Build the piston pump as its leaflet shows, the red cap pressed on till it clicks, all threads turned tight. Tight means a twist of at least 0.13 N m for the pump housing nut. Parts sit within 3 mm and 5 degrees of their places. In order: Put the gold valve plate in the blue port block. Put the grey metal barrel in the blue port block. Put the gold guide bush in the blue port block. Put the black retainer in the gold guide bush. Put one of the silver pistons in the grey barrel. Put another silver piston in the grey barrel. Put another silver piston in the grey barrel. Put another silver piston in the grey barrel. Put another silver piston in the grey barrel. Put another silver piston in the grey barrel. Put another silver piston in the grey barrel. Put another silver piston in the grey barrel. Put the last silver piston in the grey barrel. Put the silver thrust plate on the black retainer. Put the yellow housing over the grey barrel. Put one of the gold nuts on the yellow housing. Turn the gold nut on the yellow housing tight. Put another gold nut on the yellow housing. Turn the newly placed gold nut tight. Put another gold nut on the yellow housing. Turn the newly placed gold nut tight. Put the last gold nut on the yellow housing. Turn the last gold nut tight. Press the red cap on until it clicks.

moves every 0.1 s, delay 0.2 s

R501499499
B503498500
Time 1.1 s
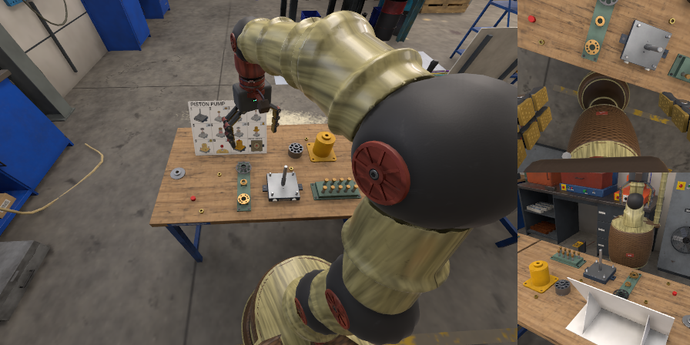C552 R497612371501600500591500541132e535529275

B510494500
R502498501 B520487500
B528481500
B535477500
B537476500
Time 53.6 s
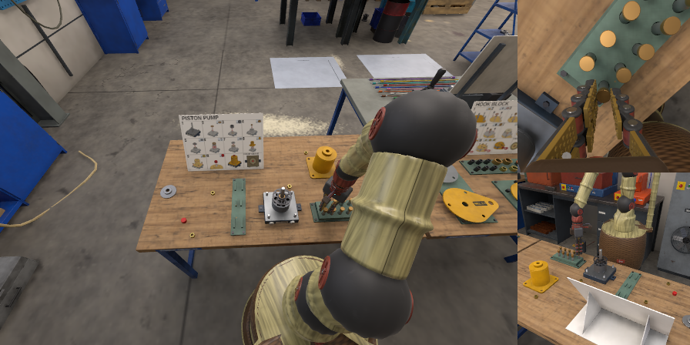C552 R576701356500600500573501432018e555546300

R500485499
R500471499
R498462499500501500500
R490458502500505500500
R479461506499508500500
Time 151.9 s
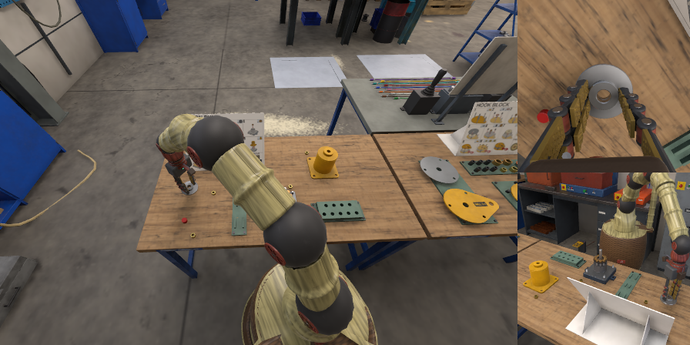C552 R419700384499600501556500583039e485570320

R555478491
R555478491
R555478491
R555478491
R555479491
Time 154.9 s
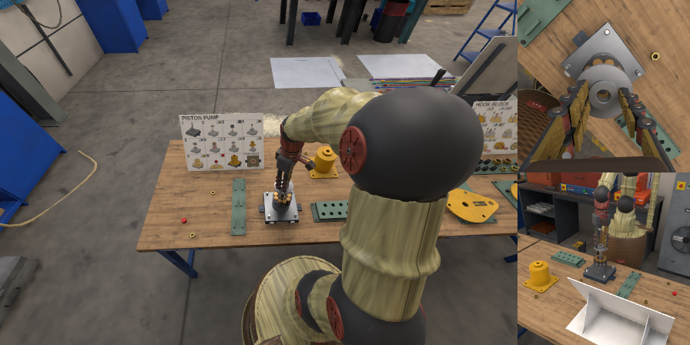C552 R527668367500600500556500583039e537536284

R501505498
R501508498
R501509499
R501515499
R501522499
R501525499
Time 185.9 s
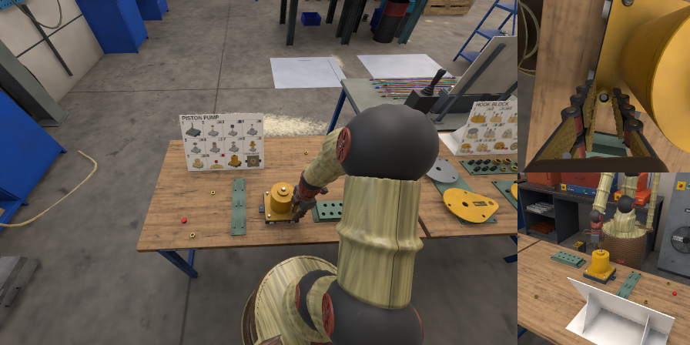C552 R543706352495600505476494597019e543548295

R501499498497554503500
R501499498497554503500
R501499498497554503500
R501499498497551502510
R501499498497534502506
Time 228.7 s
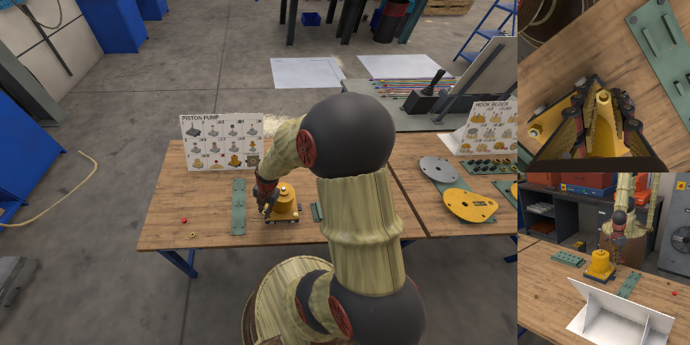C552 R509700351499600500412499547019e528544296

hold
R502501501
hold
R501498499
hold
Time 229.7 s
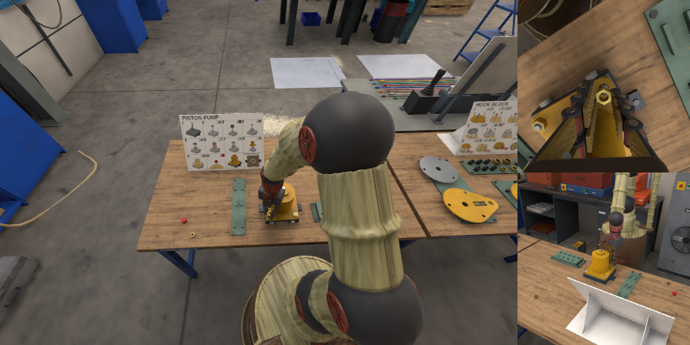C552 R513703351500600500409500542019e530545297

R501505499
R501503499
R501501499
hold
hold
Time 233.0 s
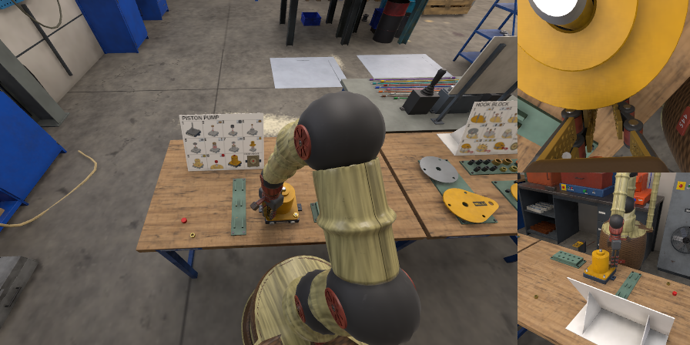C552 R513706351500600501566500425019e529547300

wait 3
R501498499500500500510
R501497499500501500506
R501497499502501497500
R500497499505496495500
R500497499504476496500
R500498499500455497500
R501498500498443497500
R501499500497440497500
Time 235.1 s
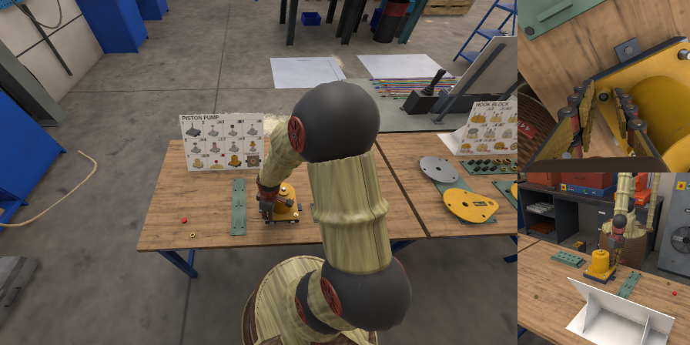C552 R513706351505600506524493597025e526544301

R501499499497440497500
R501499500498443497489
R501499499499462499500
R501498499500488500500
R501498499501520501500
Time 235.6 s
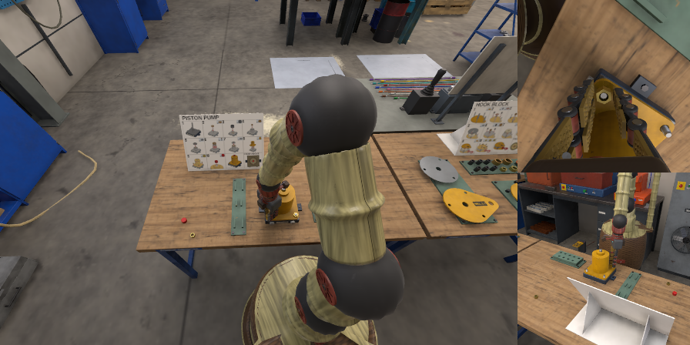C552 R513706351505600505429500570025e526543303

R501498499502544502500
R501499499502558503500
R500499499502561504500
R500499499503561503500
R500499499503561503493
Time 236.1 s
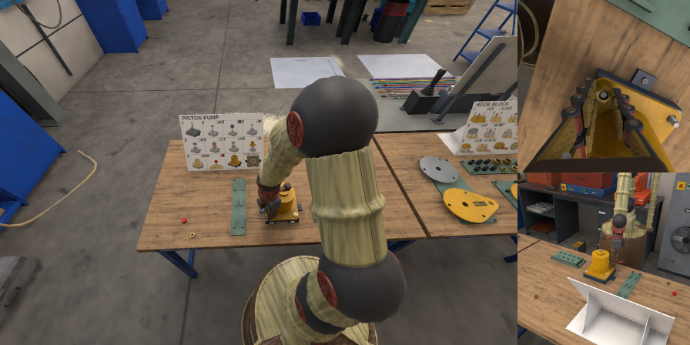C552 R513705351505600505458497591019e526543302

R499499499503560503500
R500499500503560504500
R500499500504560504500
R500499500504561504500
R500499500504560503500
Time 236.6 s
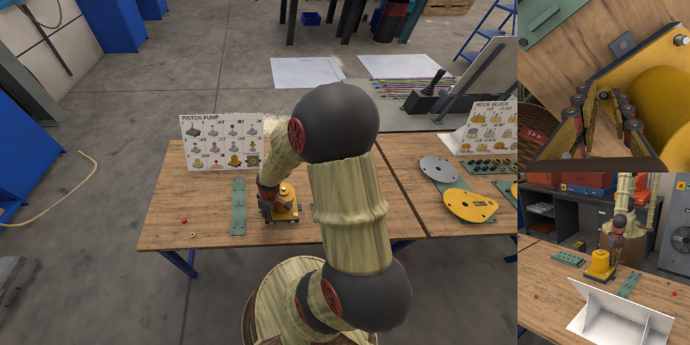C552 R513706351505600505548493587019e526544301

R500499500503560503500
R500499501503560503500
R501499501503561504500
R501499501504560504504
R501499500504557503510
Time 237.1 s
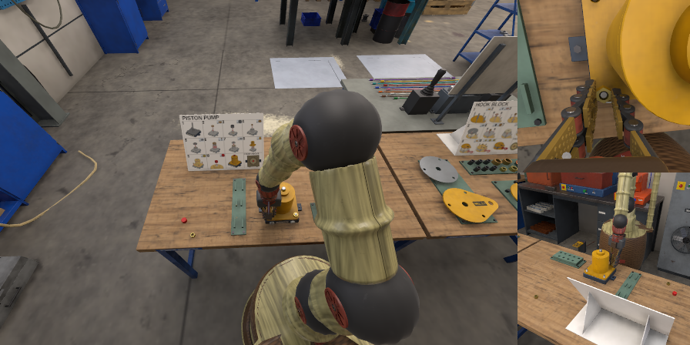C552 R513706351506600505600494502019e527546299

R501499500503538502506
R502498500501513501500
R502498500499480499500
R501499499498455498500
R501499499498442497500
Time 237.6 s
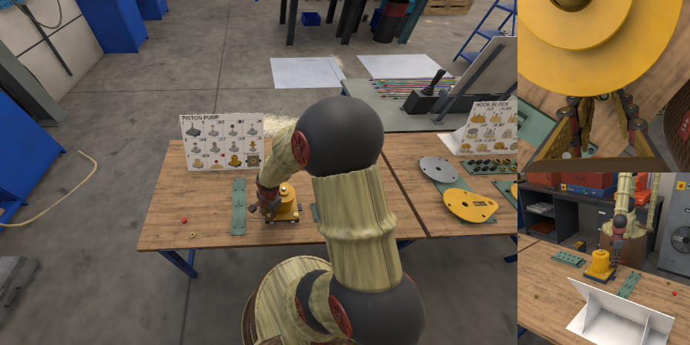C552 R513706351505600505567500426027e528547298

R501499499497440497500
R501498499497440497500
R501499499497440497500
R501499500497439497500
R501499499497439497500
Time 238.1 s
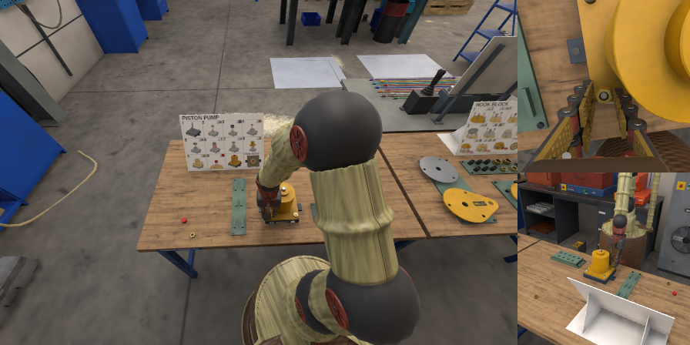C552 R513706351505600505600495507025e527545299

R501498500497440497500
R501498499498440497500
R501499499497440497500
R501499499497440497500
R501499500497440497500
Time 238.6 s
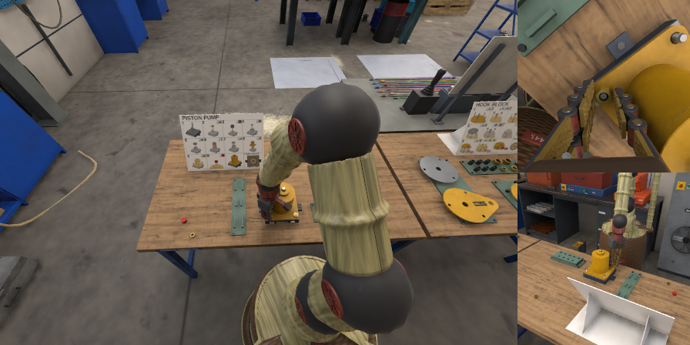C552 R513706351505600505543493590025e526544301

R501498499497440497500
R501499499497440497500
R501498500498443498489
R501499499498462499500
hold
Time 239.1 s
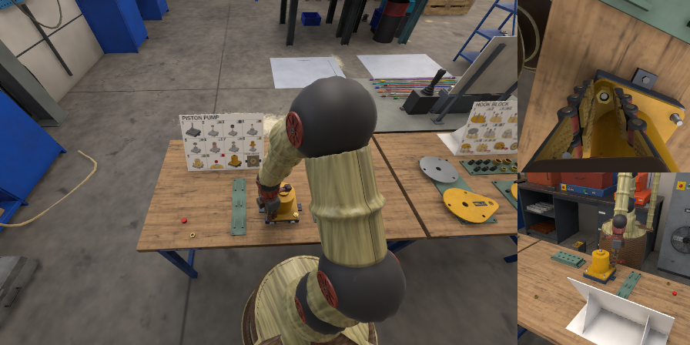C552 R513706351505600505444499583025e526543303

R501499500500497500500
hold
hold
hold
R501498499500500500493
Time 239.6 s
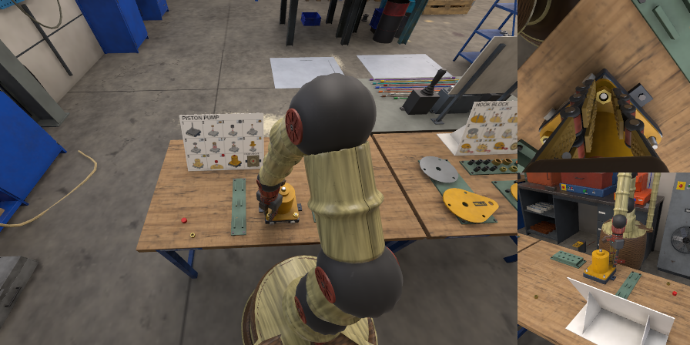C552 R513706351504600505420501560020e526543304

hold
hold
R501498499501523501504
R501499499502546502500
R501499499503560503500
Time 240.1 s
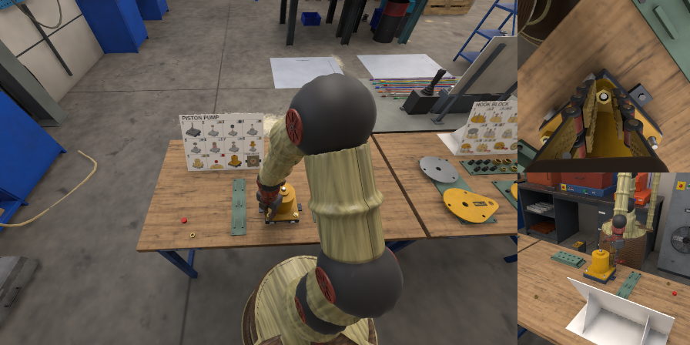C552 R513706351504600505420501560019e526543304

R501499499503560503500
R501499499503560503500
R501498499503560503500
R501498499503561503500
R501498499503561504500
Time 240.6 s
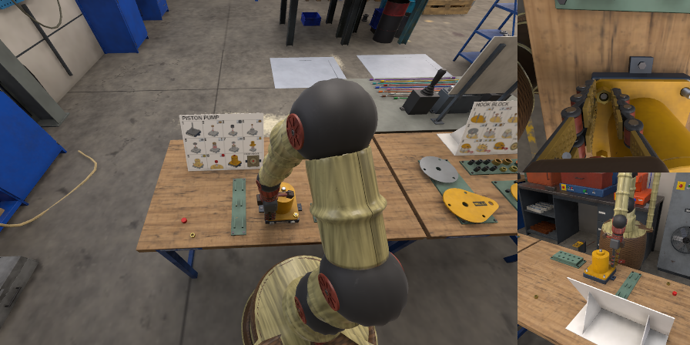C552 R513706351505600505499495600019e526544302

R501499499503560503500
R501499499504560503500
R501499499503560503500
R501499499503560504500
R501499499503560503500
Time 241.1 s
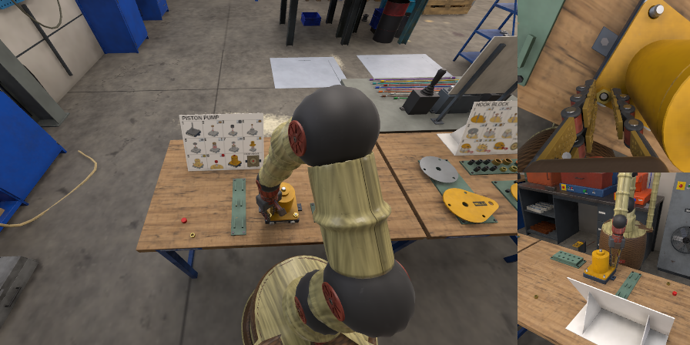C552 R513706351505600505586493551019e527545300

R501499499503560503500
R501499499503561503500
R501499499503557504510
R501499499502538502506
R501498499501512501500
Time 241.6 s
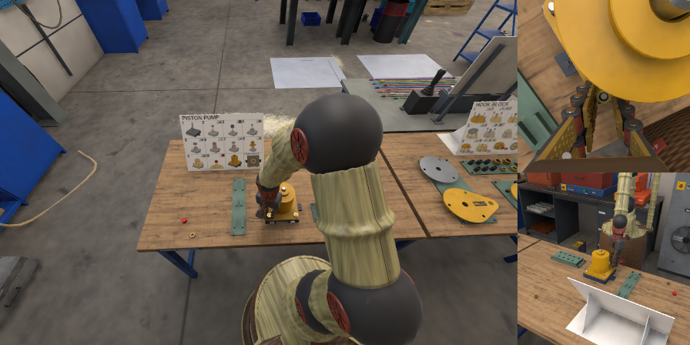C552 R513706351505600505592497461019e527546298

R501498499499480499500
R501498499498455498500
R501498499497442497500
R500499500497440497500
R500499500497440498500
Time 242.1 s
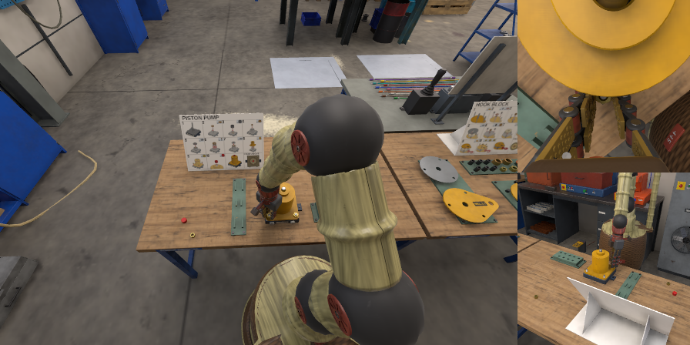C552 R513706351505600505579499439023e527546298

R501499500497440498500
R502498500498440497500
R501498499498440497500
R500498499497439497500
R501499499497439497500
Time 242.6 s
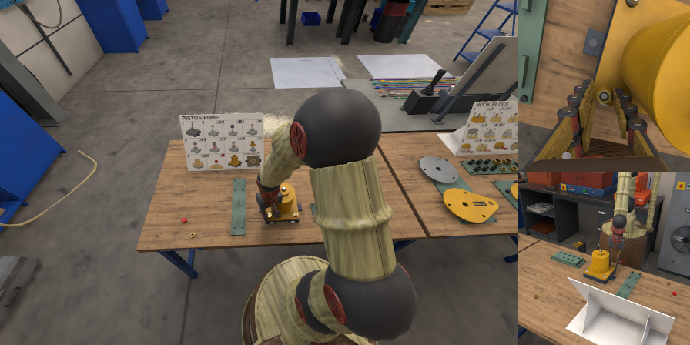C552 R513706351505600505588493547025e527545300

R501499500497440497500
R501499500498440497500
R501498500498440497500
R501499498497440497500
R501499499497440497500
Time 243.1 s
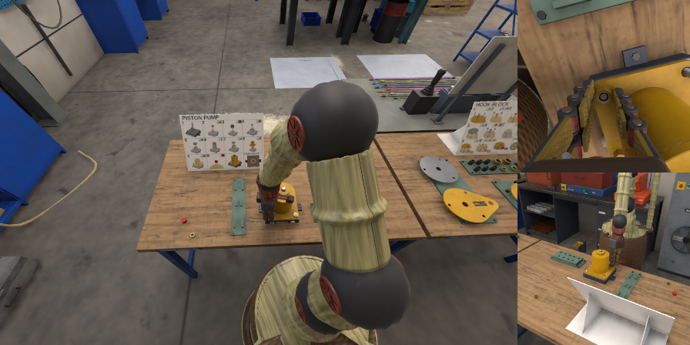C552 R513706351505600505503495600025e526544302

R501499500497443497489
R501498500499462498500
R501499499500488500500
R501498499501520502500
R501499499502544503500
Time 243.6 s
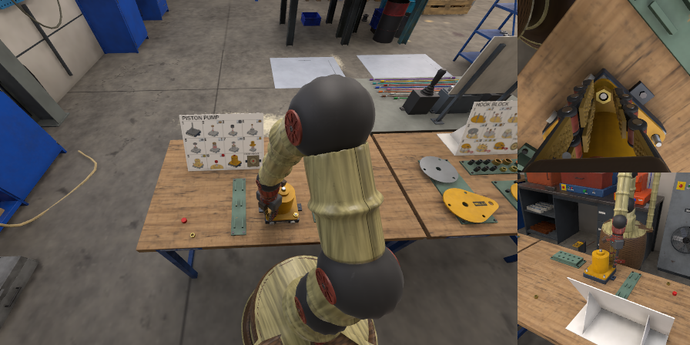C552 R513706351505600505424501564025e525543304

R501499500503557503500
R501499499503560503500
R501498500502560503500
R501498499502561503500
R501499498502561503500
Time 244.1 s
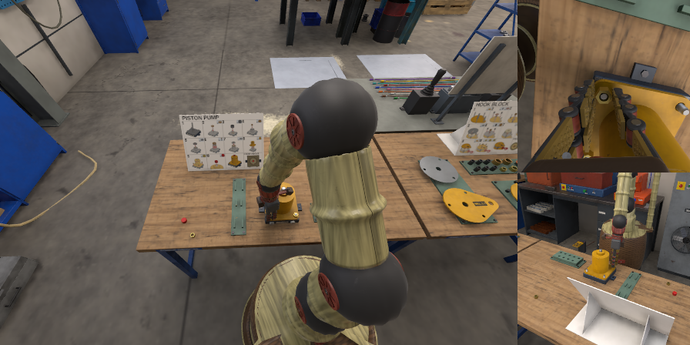C552 R513706351504600506478495597021e526544302

R501499498503560503492
R501499498503560503500
R500499498503560503500
R500499499503560503500
R500499499503560504500
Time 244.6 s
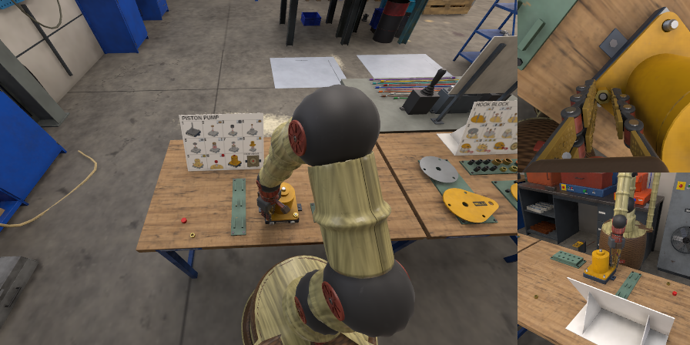C552 R513706351505600506573493568019e526545300

R500499499503560504500
R500499499503561504500
R500499499503561504500
R500499500503557503510
R500498500502537502506
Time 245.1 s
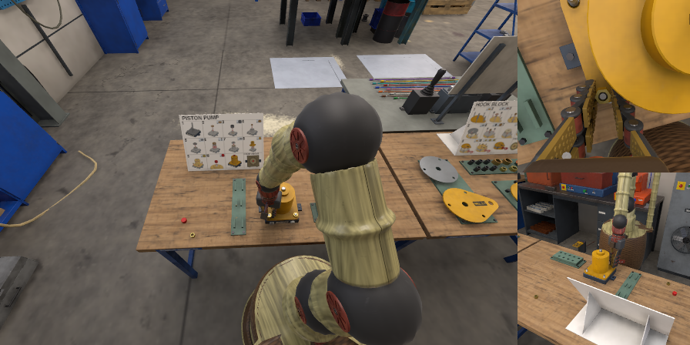C552 R513706351505600505595496470019e527546299

R500498500501516501500
hold
R500498500501500501500
R501499499
hold
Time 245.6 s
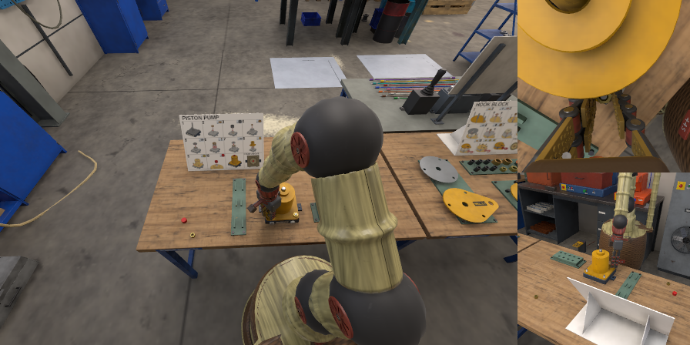C552 R513706351506600505566500425025e527547298

hold
hold
hold
R501498499499477499500
R501498499498454498500
R501499499497440497500
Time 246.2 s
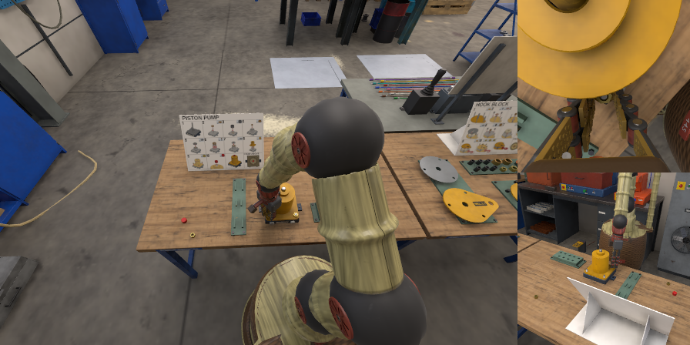C552 R513706351505600505566501425025e528547297

R501500499497440497500
R501499499497440497500
R501498499497440497500
R501498500498439497500
R501499500498439497500
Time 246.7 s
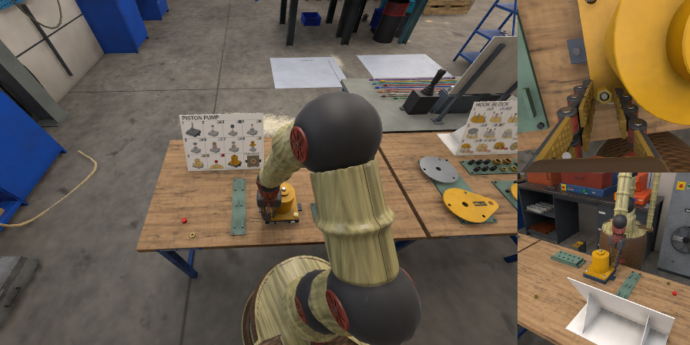C552 R513706351505600505600495507025e527546299

R501499499497440497500
R501499499497440497500
R501498499497440497500
R501499499498440497500
R501498500498440497500
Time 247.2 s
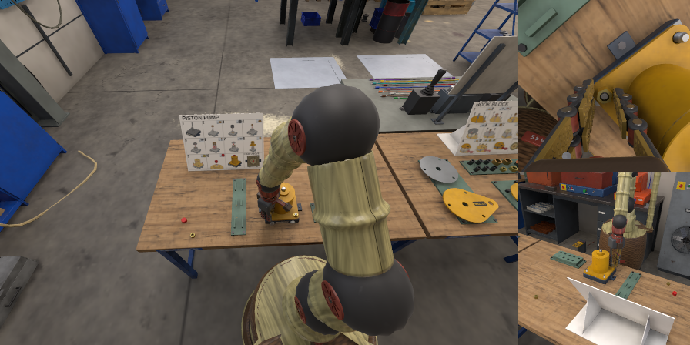C552 R513706351504600505543494590025e526545301

R501499500497440497500
R501499499497440497500
R501499499497443497489
R501498500499462498500
R501498499500487500500e498500505
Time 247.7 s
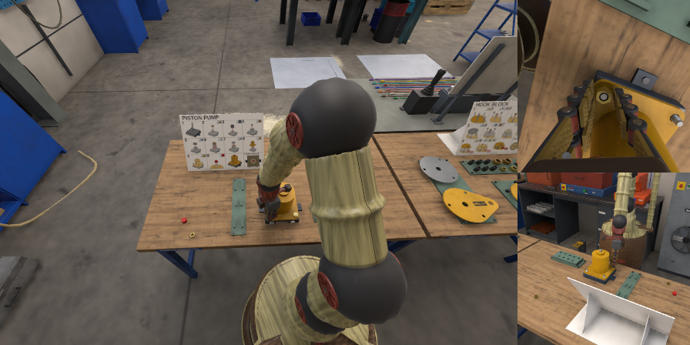C552 R513706351505600505444499583025e526544303

R501499499501520501500
R501499499502545502500
R501499499503558503500
R501499498503560503500
R501499498503561504500
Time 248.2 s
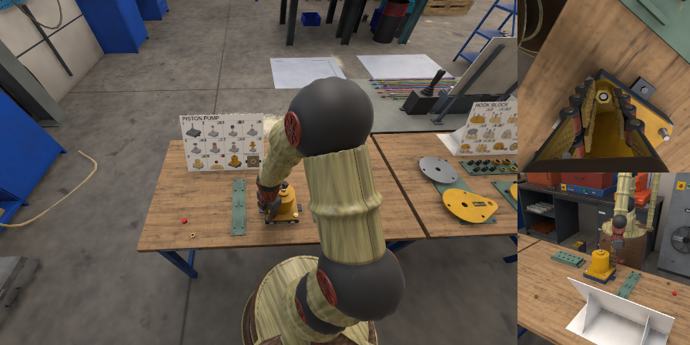C552 R513707351505600505433500574022e525544304

R501499498502561504492
R501499498502561503500
R500499498502560503500
R500499498503560503500
R500499498503561503500
